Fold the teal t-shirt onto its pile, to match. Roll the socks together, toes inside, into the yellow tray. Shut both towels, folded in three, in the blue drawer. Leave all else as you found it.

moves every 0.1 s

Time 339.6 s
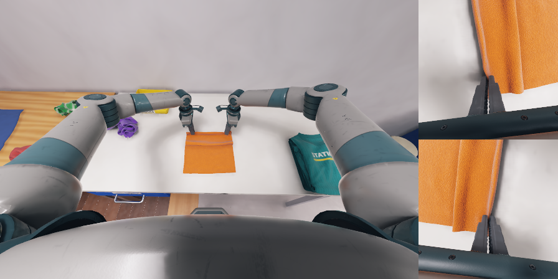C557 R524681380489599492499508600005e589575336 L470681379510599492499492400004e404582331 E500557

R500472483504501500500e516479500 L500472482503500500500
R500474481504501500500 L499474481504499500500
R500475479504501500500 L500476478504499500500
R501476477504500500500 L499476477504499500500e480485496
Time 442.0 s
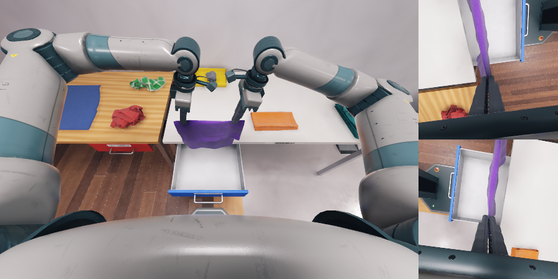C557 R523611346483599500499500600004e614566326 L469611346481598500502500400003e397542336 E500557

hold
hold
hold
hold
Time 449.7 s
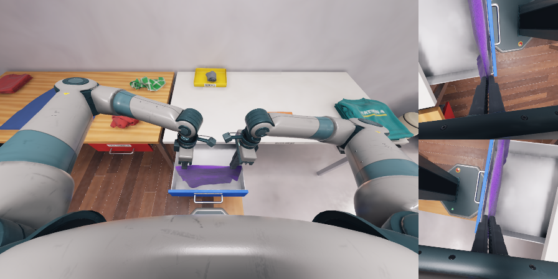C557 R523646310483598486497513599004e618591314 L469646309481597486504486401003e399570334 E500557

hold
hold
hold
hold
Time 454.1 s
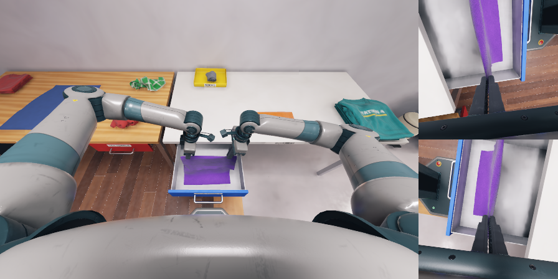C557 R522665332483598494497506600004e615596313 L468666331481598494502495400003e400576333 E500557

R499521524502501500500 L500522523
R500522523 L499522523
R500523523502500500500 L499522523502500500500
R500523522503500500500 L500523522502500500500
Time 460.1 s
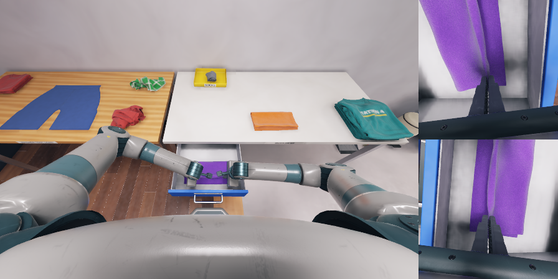C557 R520712320483596521502479598004e611623290 L467712320481596521497521402003e406608319 E500557

R501502497501500500500 L500502497501500500500
R501505495502500500500 L500504495502501500500
R501506494 L499506493
R500507493503501500500 L499507492503501500500
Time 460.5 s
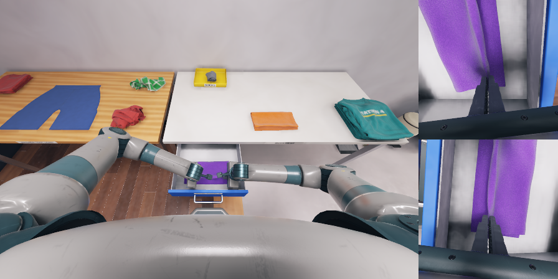C557 R521714319483596522502478598004e612624289 L467714319481596522497522402003e406610318 E500557

R500508493 L500508492
R500509492 L500508493
R500508492502500499500 L500508493
R500507493 L500507494501500500500
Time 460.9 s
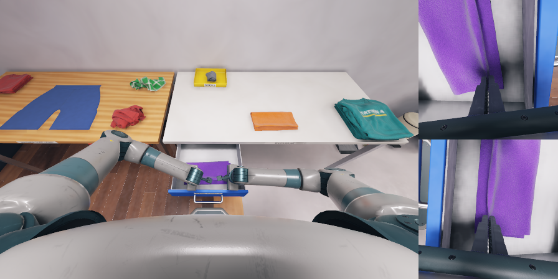C557 R521717317483596524503477597004e611625286 L467717317481595524496524403003e407612316 E500557

R500506494 L500506494
hold
hold
hold
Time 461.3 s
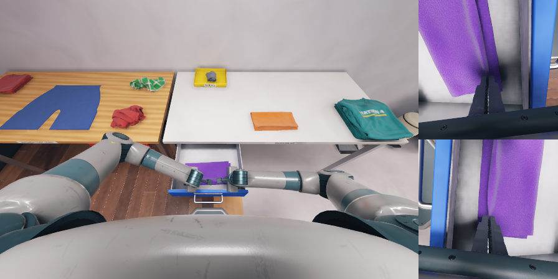C557 R521718316483596524503476597004e611626285 L467718315481595524496524403003e407614315 E500557

hold
R499498498497500501513 L499499498498500500513
R499497496495500501518 L499498496495499500518
R499496494492499501500 L499496493492498500500
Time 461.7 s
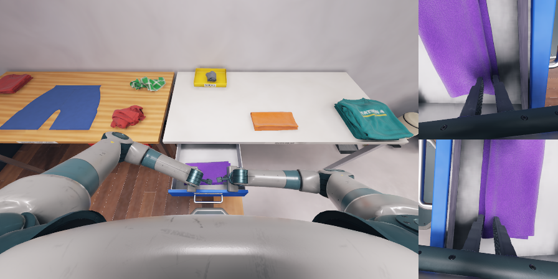C557 R521718315483596521503479598022e611626286 L467718315481596521497521402021e407613315 E500557

R499496491489498500500 L500496491490498500500
R499497491489498500500 L500496491490498500500
R499497492491498500500e499492515 L500497492491498500500
R500498494494499500500 L500498494
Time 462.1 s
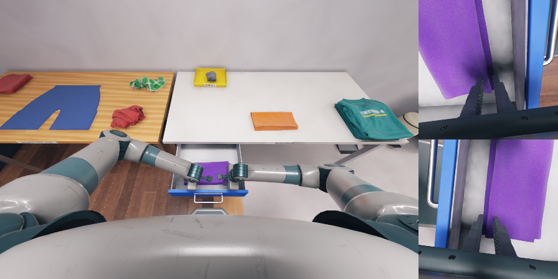C557 R521717313482598510501490600022e611624289 L467717312481598510499510401021e406611316 E500557

hold
hold
hold
hold
R500491499 L499491500499500499500e497492505
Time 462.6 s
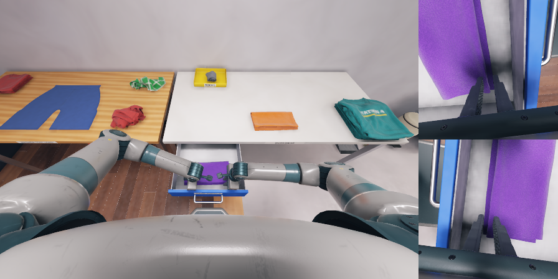C557 R521717312482598508501492600022e611623291 L467717312481598509500509400021e406611317 E500557

R500482500 L500482500499500498500e493487507
R500469501499499500500 L500469501499500497500e487481509
R500459502 L500460502498500496500e482476510
R501453503498499499500 L500454503497500494500e478472510
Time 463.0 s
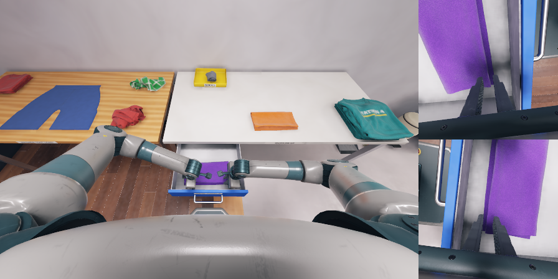C557 R521709313482598507500493600022e613620293 L467709312484598507500507400021e402606319 E500557

R501451504497499499500 L499451505497500493500
R502451507497499498500 L499451507497500493500
R503451509496499498500 L498451510497500493500
R504451512496500498500 L497452512496500493500
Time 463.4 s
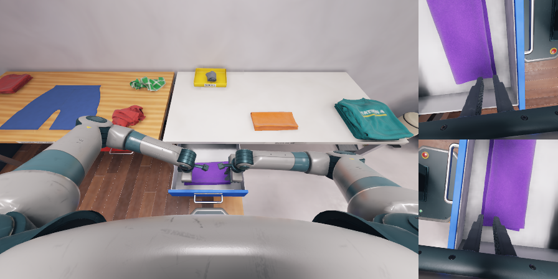C557 R521693315484599504499496600022e615613299 L467693314491600504500504400021e394596322 E500557

R504452514496500498508 L496453514496500493508
R504459513 L496460513497499493500
R503468511498499499500 L497468511498499495500
R502480507 L498480507499500497500
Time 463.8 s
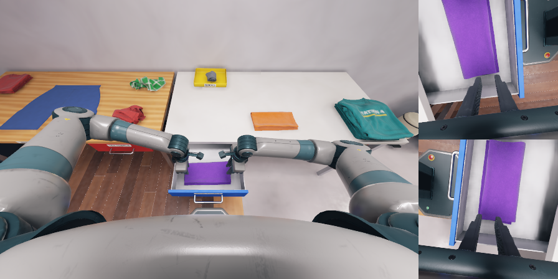C557 R523679319485599501499499600030e616606305 L466680319499600501501501400029e386587322 E500557

hold
hold
hold
hold
hold
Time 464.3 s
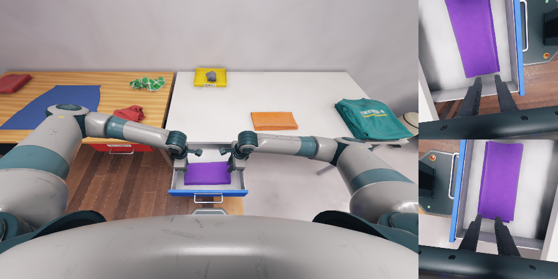C557 R523677321486599500498500600030e616605306 L465677320500600500501500400029e384585322 E500557

hold
R500496506500500499500 L501496506500500499500e500493503
R500492514500500499504 L502492514500500498504
R499486526 L503486525500500497500
R499483534500500498500 L504482534500500496500
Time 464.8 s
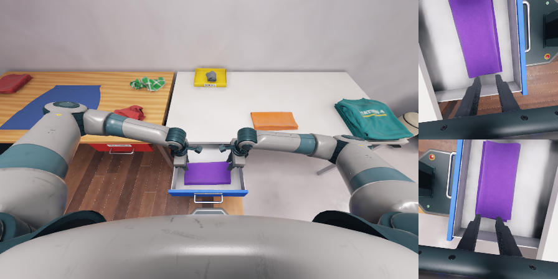C557 R523675325486599500498500600034e615603308 L466675324502600500501500400033e384582323 E500557

R499480540 L504480540500499496500
R499479542500501498500 L505478542500499496500
R499478542 L505478542500500496500
R499478541500500498506 L505478541500500495506
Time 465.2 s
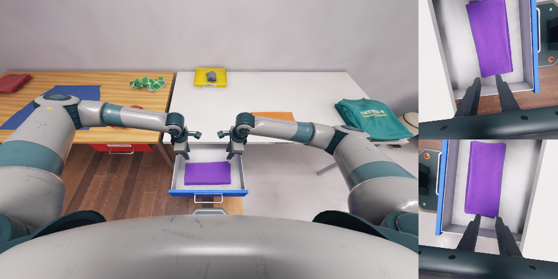C557 R523669338488599500499500600034e612598314 L467669337506600500501500400033e383576324 E500557

R499481535 L504481536
R499485528 L503484528500500497500
R499490517 L503490517
hold
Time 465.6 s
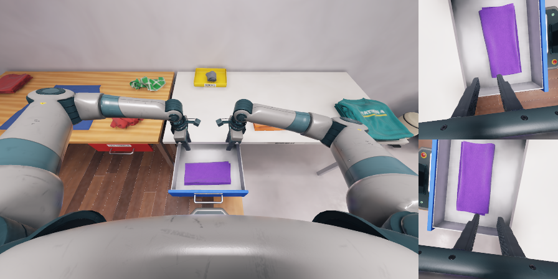C557 R522664348490599499499501600040e609594319 L468664347510599499501499400039e383572325 E500557

L501497502501500499500
hold
hold
hold
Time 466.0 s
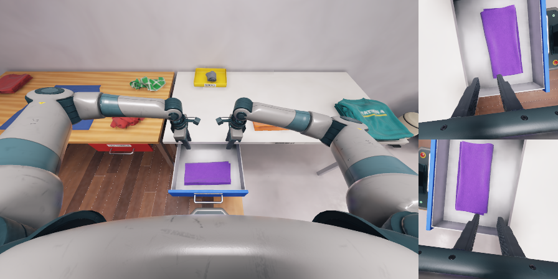C557 R522663349490599499499500600040e609594319 L469663348511599500501500400039e383572326 E500557

hold
hold
B500498500
B502491500
B504481500
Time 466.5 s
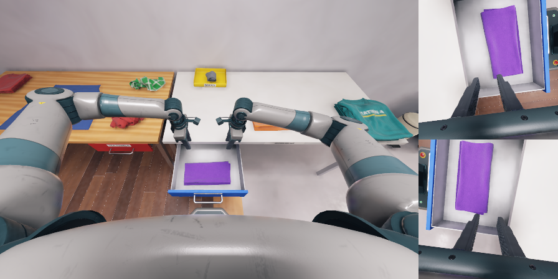C557 R523663349490599500499500600040e610594319 L469663348511599500501500400039e384572326 E500557

B507471500
B509462500
B511454500
B512447501
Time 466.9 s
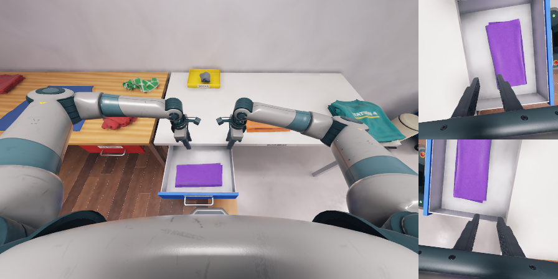C557 R523663349490599500499500600040e610594319 L469663348511599500501500400039e384572326 E500557

B513442501
B514438500
B514436500
B515434500
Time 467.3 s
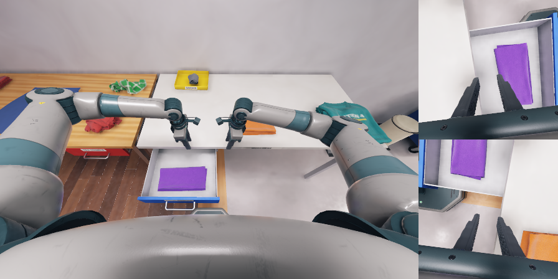C557 R522663349490599500499500600040e613594320 L469663348511599500501500400039e387572326 E500557

B515434500
B514436500
B513441501
B513446501
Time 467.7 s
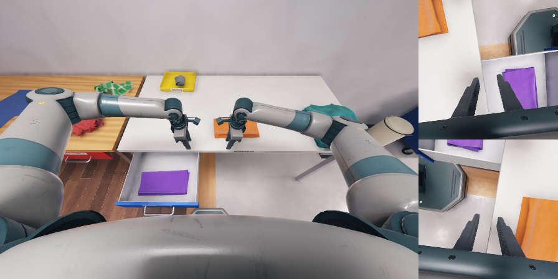C557 R522663349489599499499500600040e608594319 L468663348511599500501500400039e382572325 E500557

B511451500
B509458500
B507467500
B506477500
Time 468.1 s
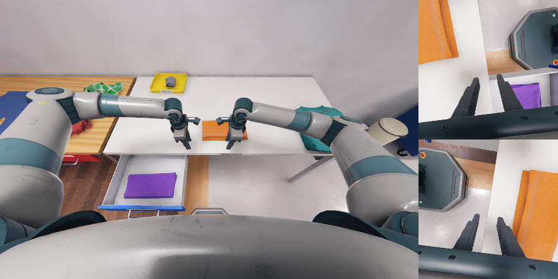C557 R522663349489599499499500600040e607594319 L468663348510599500501500400039e382572325 E500557

B503486500
hold
hold
hold
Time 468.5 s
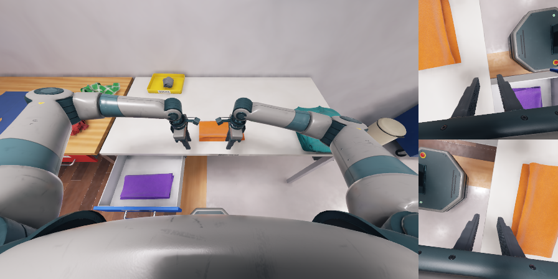C557 R522663349490599500499500600040e608594319 L468663348511599500501500400039e382572325 E500557

hold
hold
R507503507 L507503507
R512506515501500500500 L512506515501500500500
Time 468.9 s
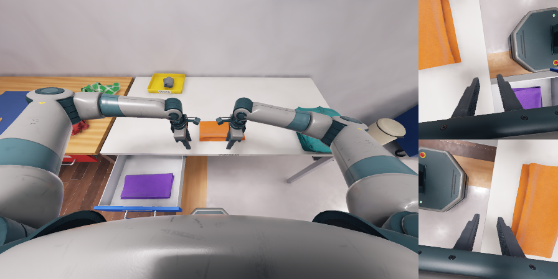C557 R522663349490599499499500600040e609594319 L469663349511599500501500400039e383572326 E500557

R520512526 L520512526
R527516535502501500500 L527516535502500500500
R531519541503501500500 L532519541503500500500
R534520544 L534519543
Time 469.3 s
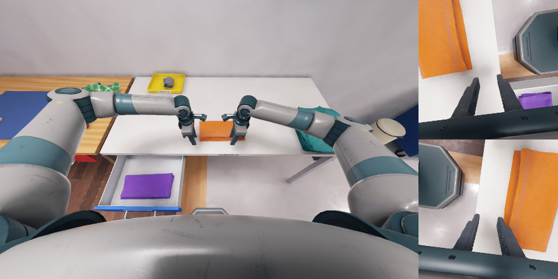C557 R530668360490599501499499600040e611593318 L476668359511599501501501400039e393576330 E500557

R535520544503500500500 L534519544503500500500
R534519543503500500500 L533519543503500500500
R528516537503501500500 L528517537503499500500
R522513529503501500500 L522513529503499500500e537507508
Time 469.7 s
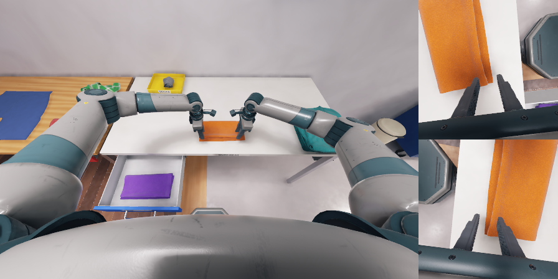C557 R540675374489599503499497600040e612593317 L487675373510599503501503400039e408580334 E500557

R513507517 L513507518e523503505
R506503508 L506502509502500500500
R502500502
hold
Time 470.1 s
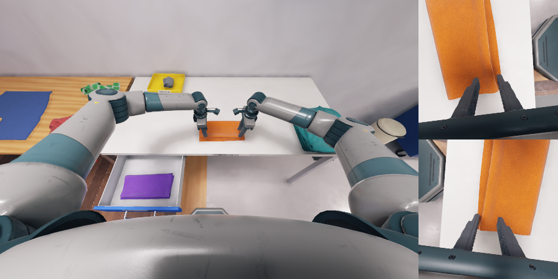C557 R544677378489599505500495600040e611593317 L490677378510599505501505400039e413581335 E500557

hold
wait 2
R499499499
R498498499
hold
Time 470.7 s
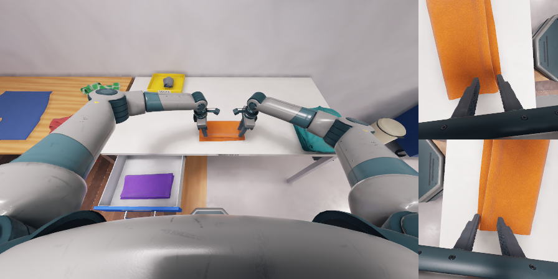C557 R544677379489599505500495600040e611593317 L490677378510599505501505400039e413581335 E500557

hold
R499499499
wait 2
R499503498 L499504498
R499508498501500500500 L499509498501500500500
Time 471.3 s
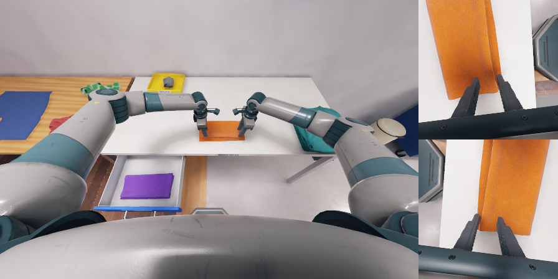C557 R544678379489599505500495600040e611593317 L490678378510599505502505400039e413581335 E500557

R499515497 L499516498
R499520497502500500500 L499520498502500500500
R499520497502500500500 L499520497502500500500
R499516497 L499517497502500500500
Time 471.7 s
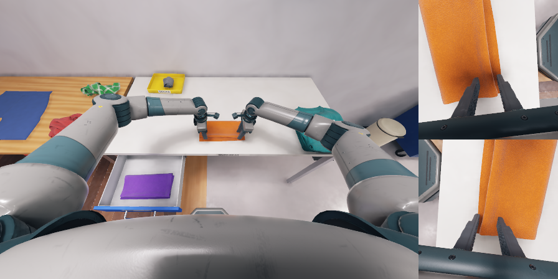C557 R543684378489599507500493600040e610596316 L490684378510599507502507400039e414584334 E500557

R499510498 L499510499
hold
hold
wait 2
R500499499 L499500498
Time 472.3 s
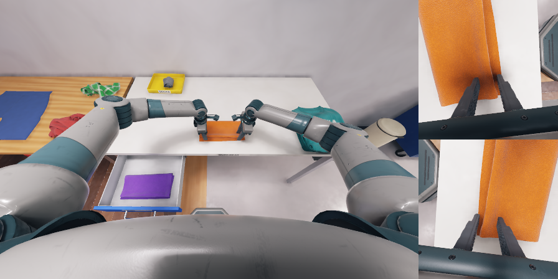C557 R543686378489599507500493600040e610598315 L490686378510599508501508400039e414586334 E500557

R500501499 L499501498
R500502499 L499503499
R499503499 L500504499
R499503499 L500504499
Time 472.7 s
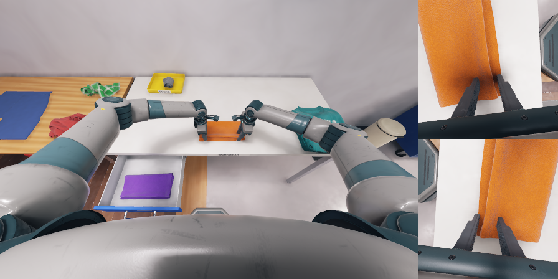C557 R544687378489599507500493600040e610598315 L490687378510599508501508400039e415587333 E500557

R499503499 L500504499
L499504499
L499504499
R499501500500500500494 L499504500500500500494
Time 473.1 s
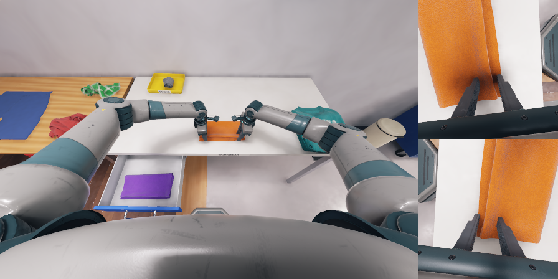C557 R544687378489599508500492600040e610599315 L490688378510599508501508400039e415587334 E500557

R499502501 L499503500
R500502501500500500496 L499502501500500500495
R500502501 L499502501
R500502501500500500495 L499503501499500500495
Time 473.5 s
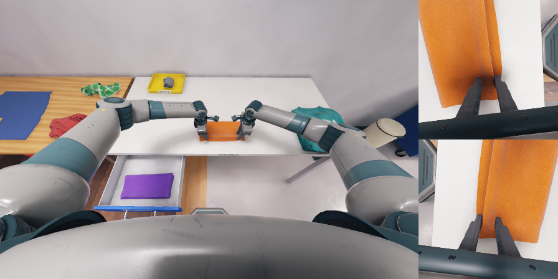C557 R543688379489599508500492600025e609599316 L490688379510599509501509400025e415587334 E500557

R500502502 L499503502
R500502502500500500495 L499503502499500500495
R500502503 L499503503
R500502502500500500496 L499503502500500500496
